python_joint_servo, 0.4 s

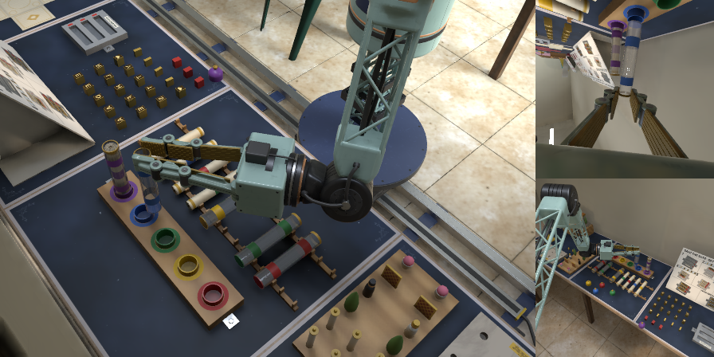R joints -32 70 88 -94 86 -18, 950 173 204, 60 -80 -4, 80 60 7, 28. Torso joints 224. Base. Camera 1202 711 896, -43 -43 -79, -75 66 5
arm.servo_j([-0.553, 1.214, 1.543, -1.641, 1.501, -0.317])
arm.gripper.move(0.028)
torso.move(0.224)
base.move(0.000, 0.000, 0.000)

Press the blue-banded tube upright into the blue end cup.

arm.servo_j([-0.530, 1.236, 1.554, -1.742, 1.507, -0.350])
arm.gripper.move(0.019)
